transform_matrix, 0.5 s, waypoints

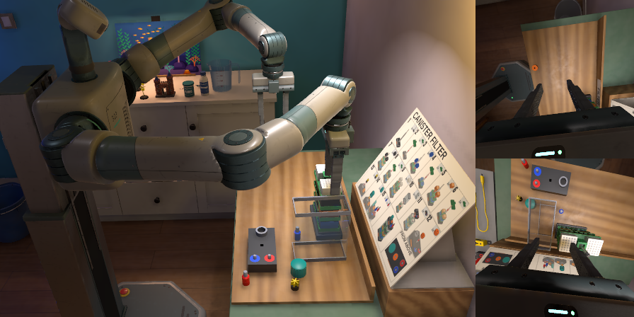R 709 -119 1029, 1 0 -100, -1 100 0, 80. L 566 200 1049, 0 0 -100, 100 1 0, 63. Base. Camera 513 -1119 1720, -5 85 -52, 100 2 -5
right matrix: -1.000 -0.014 0.006 0.709 -0.014 1.000 0.004 -0.119 -0.006 0.004 -1.000 1.029; gripper: 0.080
left matrix: -0.014 1.000 -0.003 0.566 1.000 0.014 0.001 0.200 0.001 -0.003 -1.000 1.049; gripper: 0.063
base: 0.000 0.000 0.000

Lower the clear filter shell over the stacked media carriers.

right matrix: -1.000 -0.022 -0.004 0.673 -0.022 1.000 0.004 -0.165 0.004 0.004 -1.000 1.014
left matrix: -0.014 1.000 -0.004 0.565 1.000 0.014 0.004 0.200 0.004 -0.004 -1.000 1.050
